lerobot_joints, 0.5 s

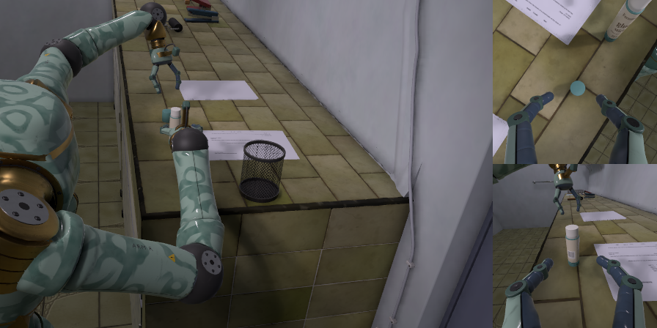R joints 67 -7 -69 95 54 -38 92, 331 297 79, 5 97 -24, 100 -5 3, 46, tips 0 -29 97, 0 28 97. L joints -37 90 65 66 106 -104 12, 331 511 84, 20 -35 -92, -86 -50 1, 45, tips 0 28 97, 0 -28 97. Torso joints 245. Camera 177 -639 527, 28 83 -48, 96 -25 11
{"right_j1.pos": 67.4, "right_j2.pos": -7.1, "right_j3.pos": -69.1, "right_j4.pos": 95.3, "right_j5.pos": 54.0, "right_j6.pos": -37.8, "right_j7.pos": 91.7, "right_grip.pos": 56, "right_thumb_x.pos": 0.0, "right_thumb_y.pos": -28.8, "right_thumb_z.pos": 96.8, "right_index_x.pos": 0.0, "right_index_y.pos": 28.3, "right_index_z.pos": 96.9, "left_j1.pos": -36.9, "left_j2.pos": 90.3, "left_j3.pos": 65.4, "left_j4.pos": 65.6, "left_j5.pos": 106.1, "left_j6.pos": -104.3, "left_j7.pos": 11.7, "left_grip.pos": 54, "left_thumb_x.pos": 0.0, "left_thumb_y.pos": 28.3, "left_thumb_z.pos": 96.8, "left_index_x.pos": 0.0, "left_index_y.pos": -27.8, "left_index_z.pos": 96.8, "t1.pos": 245.3}

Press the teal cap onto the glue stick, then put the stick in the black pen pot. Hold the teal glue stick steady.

{"right_j1.pos": 64.1, "right_j2.pos": -12.0, "right_j3.pos": -69.4, "right_j4.pos": 89.4, "right_j5.pos": 48.6, "right_j6.pos": -34.9, "right_j7.pos": 93.1, "right_grip.pos": 56, "right_thumb_x.pos": 0.0, "right_thumb_y.pos": -29.2, "right_thumb_z.pos": 96.7, "right_index_x.pos": 0.0, "right_index_y.pos": 28.2, "right_index_z.pos": 96.8, "left_j1.pos": -38.2, "left_j2.pos": 89.7, "left_j3.pos": 63.8, "left_j4.pos": 66.2, "left_j5.pos": 107.1, "left_j6.pos": -101.9, "left_j7.pos": 10.2, "left_grip.pos": 55, "left_thumb_x.pos": 0.0, "left_thumb_y.pos": 28.8, "left_thumb_z.pos": 96.6, "left_index_x.pos": 0.0, "left_index_y.pos": -28.2, "left_index_z.pos": 97.3, "t1.pos": 245.3}
